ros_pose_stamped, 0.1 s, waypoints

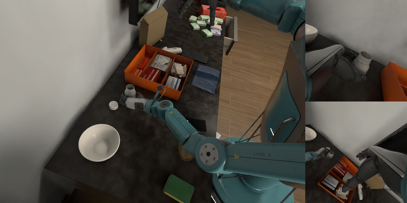R 530 -202 410, 0 0 -100, 100 0 0, 96, tips 15 -12 123, 21 106 124, 4 106 125. L 723 -63 43, 52 -71 -47, -80 -60 0, 50, tips 15 -11 125, 21 -75 126, 4 -76 126. Camera 524 443 679, 10 -62 -77, -95 -30 12
right_pose: {position: {x: 0.5303, y: -0.2018, z: 0.4102}, orientation: {x: 0.707, y: 0.707, z: 0.000, w: 0.000}}
right_gripper: {position: 0.0960}
right_thumb: {thumb_x: 0.0150, thumb_y: -0.0120, thumb_z: 0.1231}
right_index: {index_x: 0.0212, index_y: 0.1056, index_z: 0.1243}
right_middle: {middle_x: 0.0040, middle_y: 0.1063, middle_z: 0.1253}
left_pose: {position: {x: 0.7227, y: -0.0633, z: 0.0435}, orientation: {x: 0.766, y: -0.384, z: 0.459, w: 0.233}}
left_gripper: {position: 0.0495}
left_thumb: {thumb_x: 0.0154, thumb_y: -0.0113, thumb_z: 0.1248}
left_index: {index_x: 0.0208, index_y: -0.0755, index_z: 0.1256}
left_middle: {middle_x: 0.0039, middle_y: -0.0761, middle_z: 0.1256}

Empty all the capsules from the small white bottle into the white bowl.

left_pose: {position: {x: 0.7219, y: -0.0626, z: 0.0440}, orientation: {x: 0.766, y: -0.384, z: 0.459, w: 0.233}}
left_gripper: {position: 0.0315}
left_thumb: {thumb_x: 0.0163, thumb_y: -0.0260, thumb_z: 0.1226}
left_index: {index_x: 0.0209, index_y: -0.0657, index_z: 0.1236}
left_middle: {middle_x: 0.0038, middle_y: -0.0714, middle_z: 0.1243}
